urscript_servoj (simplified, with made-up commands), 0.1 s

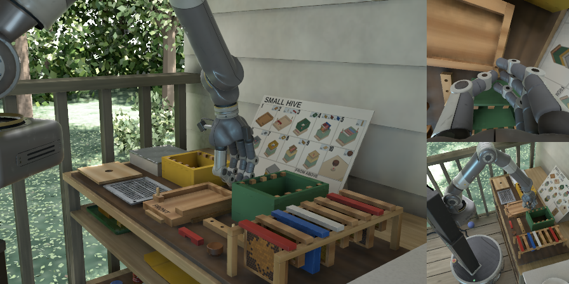R joints 42 40 7 108 -16 26 -9, 521 -333 91, 15 -9 -98, 89 -43 18, 2, tips 0 -12 175, 30 5 176, 0 13 179, -30 1 175. Torso joints 796. Base. Camera -542 -611 445, 93 30 -23, 30 -95 0
servoj([0.7394, 0.6963, 0.1301, 1.8888, -0.2821, 0.4486, -0.1610])
rq_move(252)
set_thumb([0.000, -0.012, 0.175])
set_index([0.030, 0.005, 0.176])
set_middle([0.000, 0.013, 0.179])
set_ring([-0.030, 0.001, 0.175])
set_torso([0.796])
set_base([0.000, 0.000, 0.0000])

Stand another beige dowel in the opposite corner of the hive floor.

servoj([0.7391, 0.7041, 0.1285, 1.8848, -0.2819, 0.4443, -0.1603])
rq_move(255)
set_thumb([0.000, -0.006, 0.172])
set_middle([0.000, 0.000, 0.173])
set_base([0.000, 0.000, -0.0005])
